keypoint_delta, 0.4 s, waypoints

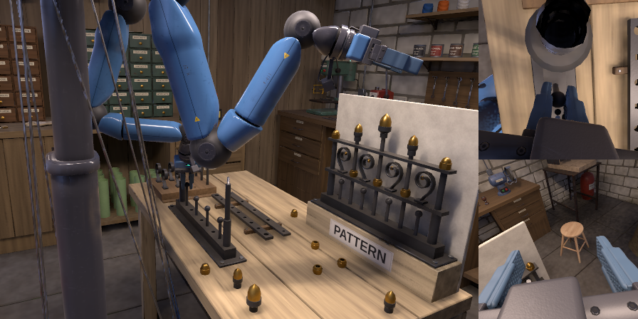R 339 -5 779, 95 29 -12, -13 0 -99, 94. L -183 451 1324, -7 95 32, 98 0 22, 18. Base. Camera 573, 1 25 97, 100 -3 0

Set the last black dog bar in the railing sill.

R500500500 L500510500483500496518500504 B500500500
